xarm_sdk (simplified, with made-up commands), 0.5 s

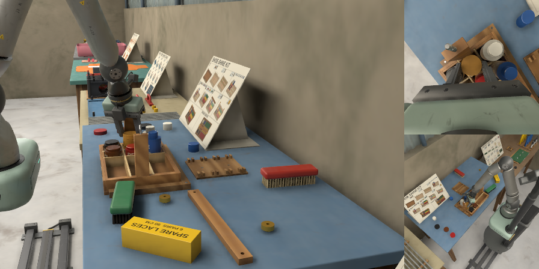R 403 184 84, 19 32 -93, 86 -50 0, 48. Base. Camera 286 -1065 441, 26 92 -28, 96 -27 0
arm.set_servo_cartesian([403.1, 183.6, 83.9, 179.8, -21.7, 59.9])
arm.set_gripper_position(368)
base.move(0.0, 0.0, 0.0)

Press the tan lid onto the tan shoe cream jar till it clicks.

arm.set_servo_cartesian([403.4, 183.7, 70.8, 179.7, -21.7, 59.9])
arm.set_gripper_position(290)
base.move(0.0, 0.2, 0.0)
